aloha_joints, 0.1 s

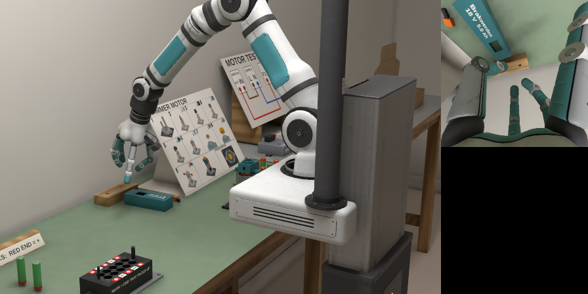R joints 4 29 106 0 25 -25, 668 -46 989, 35 -3 -94, 88 35 32, 37, tips 0 -33 146, 113 -37 129, 13 18 147, -14 20 147, -111 -36 131. Torso joints 722. Base. Camera -582 1463 1594, 50 -82 -27, -85 -52 0
[0.078, 0.502, 1.844, 0.003, 0.436, -0.430, 0.23, 0.000, -0.033, 0.146, 0.113, -0.037, 0.129, 0.013, 0.018, 0.147, -0.014, 0.020, 0.147, -0.111, -0.036, 0.131, 0.722, 0.000, 0.000, 0.000]

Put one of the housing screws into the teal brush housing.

[0.089, 0.587, 1.750, 0.006, 0.433, -0.443, 0.16, 0.000, -0.022, 0.146, 0.113, -0.037, 0.129, 0.011, 0.015, 0.147, -0.011, 0.015, 0.147, -0.113, -0.037, 0.129, 0.722, 0.000, 0.000, 0.000]
